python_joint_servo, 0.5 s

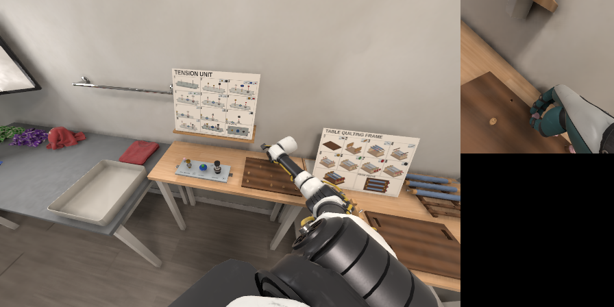R joints 10 50 70 31 -52 31, 439 -653 839, 0 0 -100, 77 -64 0, 6, tips 15 36 124, 23 56 125, 6 58 125, -10 40 59, -21 40 53. Torso joints 375. Base. Head -37 41. Camera 69 -57 1483, 59 -45 -67, -60 -80 1
arm.servo_j([0.177, 0.872, 1.215, 0.543, -0.914, 0.544])
arm.gripper.move(0.006)
arm.move_thumb(0.015, 0.036, 0.124)
arm.move_index(0.023, 0.056, 0.125)
arm.move_middle(0.006, 0.058, 0.125)
arm.move_ring(-0.010, 0.040, 0.059)
arm.move_little(-0.021, 0.040, 0.053)
torso.move(0.375)
base.move(0.000, 0.000, 0.000)
head.move(-0.642, 0.719)

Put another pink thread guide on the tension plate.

arm.servo_j([0.065, 0.964, 1.412, 0.565, -0.992, 0.698])
arm.gripper.move(0.000)
arm.move_thumb(0.015, 0.043, 0.122)
arm.move_index(0.023, 0.052, 0.124)
arm.move_middle(0.006, 0.054, 0.124)
arm.move_ring(-0.010, 0.042, 0.057)
arm.move_little(-0.021, 0.041, 0.052)
